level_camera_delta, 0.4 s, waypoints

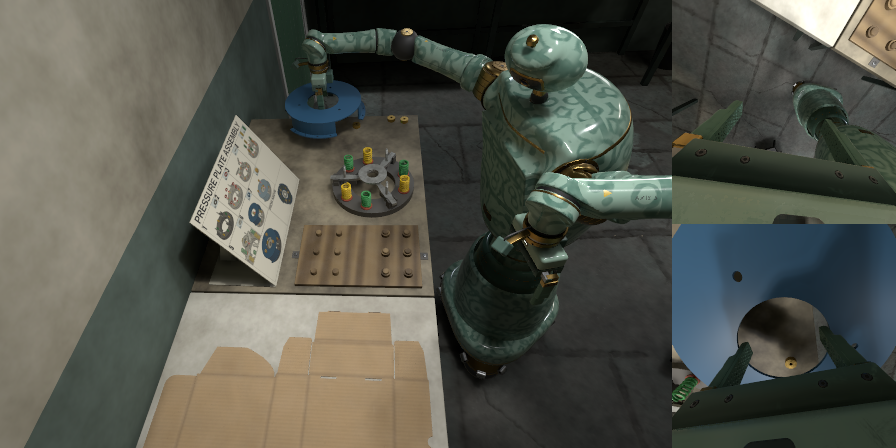R -117 825 1313, 1 100 0, 7 0 100, 94. L 313 705 457, 0 100 0, -14 0 99, 110. Base. Camera 925, -6 75 66, 100 8 0

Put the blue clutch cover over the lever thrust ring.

R501498499500500500516 L501500499500500500500
